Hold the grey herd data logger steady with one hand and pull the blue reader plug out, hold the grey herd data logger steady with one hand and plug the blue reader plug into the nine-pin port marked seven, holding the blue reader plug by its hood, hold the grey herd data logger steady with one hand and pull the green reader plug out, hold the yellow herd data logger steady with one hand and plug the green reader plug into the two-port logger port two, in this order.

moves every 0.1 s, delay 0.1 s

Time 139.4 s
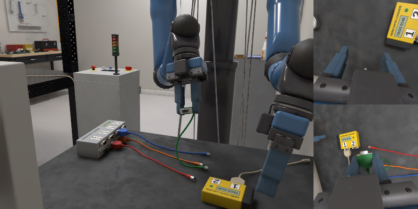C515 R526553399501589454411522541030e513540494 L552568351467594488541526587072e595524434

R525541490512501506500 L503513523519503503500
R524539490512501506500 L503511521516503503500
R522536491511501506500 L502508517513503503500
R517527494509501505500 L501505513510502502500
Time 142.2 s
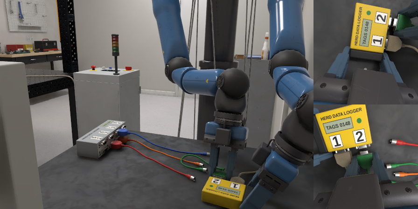C515 R543587389488597477411500545030e523532478 L553586366462591519545500589064e596523432

L500500501500500500490
L500504501500500500490
L500507501
hold
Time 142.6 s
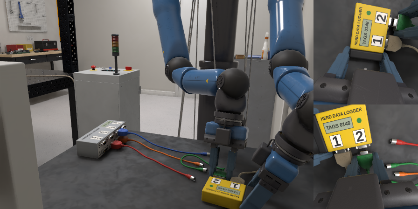C515 R543586389488597477411500545030e523532478 L553586367462590519545500589064e596523432

hold
R500501499 L500508501
hold
hold
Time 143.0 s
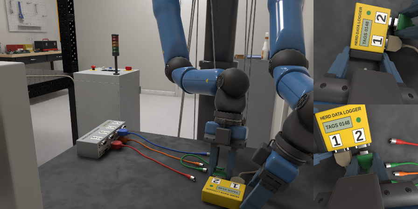C515 R543586390488597477411500545030e523532478 L553586367462590519545500589064e596523431

hold
hold
hold
R500501498
hold
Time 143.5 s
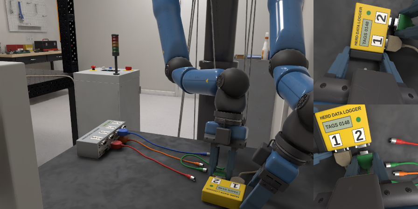C515 R543587389488597477411500545030e523532478 L553586367462590519545500589064e596523431

R500500498
hold
hold
hold
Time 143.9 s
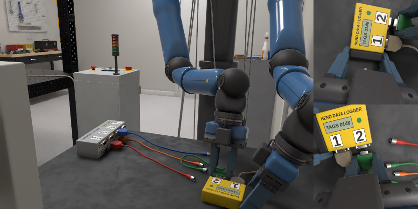C515 R543586389488597477411500545030e523532478 L553586367462590519545500589064e596523431

R499501497500499500500
R498501495500498500500
R498501495
R498500495 L500508501500501499500
R498500495 L501508502
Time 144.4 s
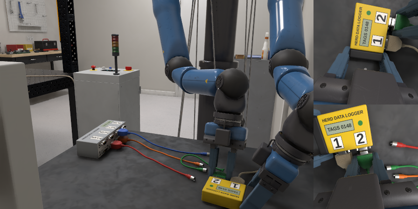C515 R542587388489597477410500543030e523531477 L553586367462590519545500589064e596522431

R498500494499500501500 L501508503500502499500
hold
hold
R497500494 L501508504500504499500
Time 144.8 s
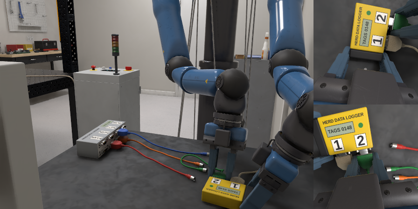C515 R542587388488596477410499543030e523531476 L553586367462590519545500590064e596523431

R496500491 L502508505500505499500
R495500490498500500500 L502508506500506499500
R495500489 L503508507500507499500
hold
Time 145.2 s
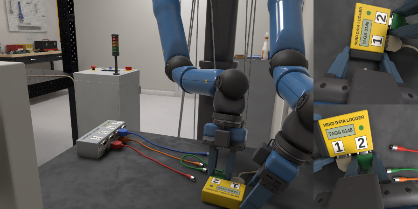C515 R542587387489597477410500543030e523531476 L553586367462590518545501589064e596523432

L503508507501506499500
R497500495 L502508505501504499500
R499500498499501501500 L501508503501502499500
R500500501500501500500 L500508502501501499500
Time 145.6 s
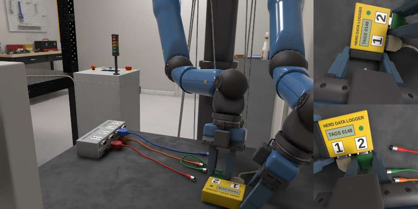C515 R542587386489596476410500543030e523531476 L553586366461590518544501590064e596523432

R501500503 L500508501
hold
R501500502501500500500
hold
